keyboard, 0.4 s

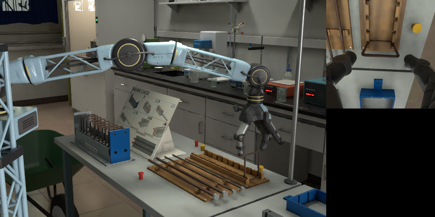R 334 492 1455, -1 100 1, 83 0 56, 89, tips 0 -57 176, 30 122 159, 0 55 178, -30 122 160. Base. Camera 621, 0 23 97, 100 0 0

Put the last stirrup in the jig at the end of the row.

> d1 f30 s1
